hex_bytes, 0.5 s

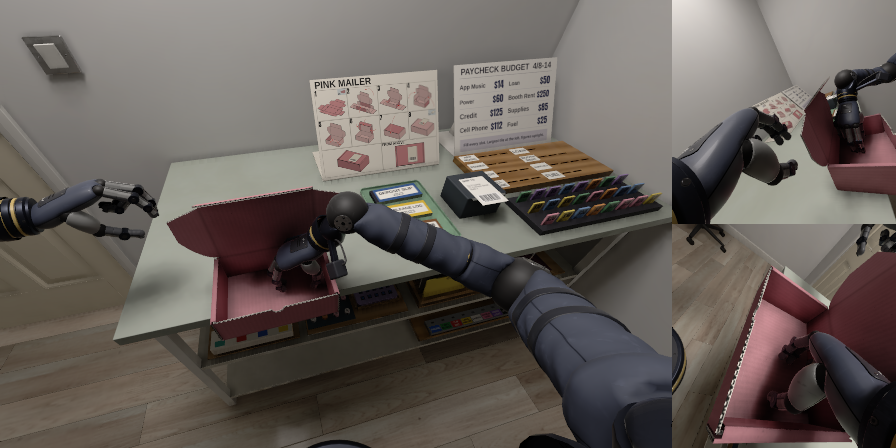R -83 512 336, 1 100 1, -100 1 -1, 52, tips 15 13 124, 24 80 126, 6 81 126, -10 40 66, -21 39 60. L -349 343 356, 64 74 22, -54 63 -56, 31, tips 15 -24 124, 24 -70 125, 6 -70 125, -10 -40 66, -21 -39 59. Base. Head -12 45. Camera 1330, 0 70 71, 100 0 0

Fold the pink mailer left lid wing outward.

8008008008008008006A18008008007F78027EC8008008008008008008008008007487D99F75F95DB9C0ACF800800800800800800800800800800800800800800800800800800800800
